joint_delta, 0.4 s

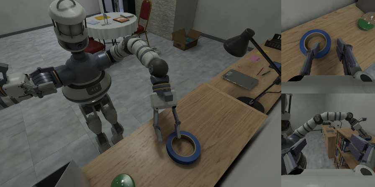R joints 151 92 77 124 -15 -51 141, 250 -168 180, 22 97 -7, 97 -22 -2, 120. L joints 135 -2 21 41 1 -43 158, 653 47 53, 64 -37 -67, -50 -87 0, 52. Torso joints 444. Camera 811 -175 494, -59 43 -68, 62 78 -4

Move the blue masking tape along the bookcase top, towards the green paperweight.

R500500500500501500499500 L409465493359500459502500
